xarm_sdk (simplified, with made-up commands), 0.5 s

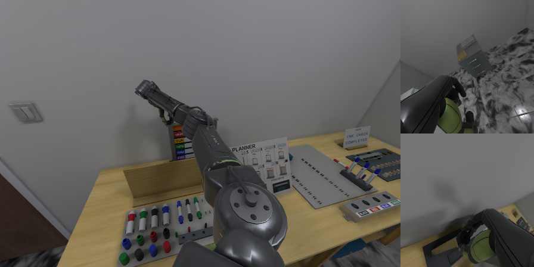R 500 -656 327, -1 -1 -100, -25 -97 1, 21, tips 15 30 124, 24 67 125, 6 65 125, -10 42 56, -22 41 51. L 521 567 350, -3 -3 -100, -66 -75 4, 19, tips 17 -23 106, 17 -71 108, 6 -44 74, -10 -40 66, -21 -39 60. Base. Head -66 31. Camera 60 -82 680, 34 -78 -52, -92 -40 0
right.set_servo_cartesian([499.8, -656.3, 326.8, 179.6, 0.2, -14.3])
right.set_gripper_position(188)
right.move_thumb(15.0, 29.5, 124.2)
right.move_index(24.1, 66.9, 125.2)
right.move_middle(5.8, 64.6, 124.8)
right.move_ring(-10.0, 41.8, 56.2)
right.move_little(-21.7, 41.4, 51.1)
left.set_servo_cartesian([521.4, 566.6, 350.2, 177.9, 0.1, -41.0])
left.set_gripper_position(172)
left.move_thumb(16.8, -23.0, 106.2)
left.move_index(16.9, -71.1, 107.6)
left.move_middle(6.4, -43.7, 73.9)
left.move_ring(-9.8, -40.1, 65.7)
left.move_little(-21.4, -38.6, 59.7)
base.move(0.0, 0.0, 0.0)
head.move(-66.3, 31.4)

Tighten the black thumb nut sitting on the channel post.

right.set_servo_cartesian([498.8, -656.5, 326.9, 179.5, 0.3, -17.8])
right.set_gripper_position(60)
right.move_thumb(17.2, 39.3, 121.8)
right.move_index(22.4, 61.0, 123.9)
right.move_middle(5.8, 60.7, 123.3)
right.move_ring(-10.1, 42.1, 56.0)
right.move_little(-21.3, 41.4, 51.1)
left.set_servo_cartesian([520.5, 566.1, 351.0, 177.9, 0.1, -41.0])
left.set_gripper_position(173)
left.move_thumb(16.8, -23.1, 106.1)
left.move_middle(6.5, -43.7, 73.2)
left.move_ring(-9.9, -40.6, 65.1)
left.move_little(-21.2, -38.6, 59.8)
base.move(0.0, 0.1, 0.0)
head.move(-66.2, 31.4)
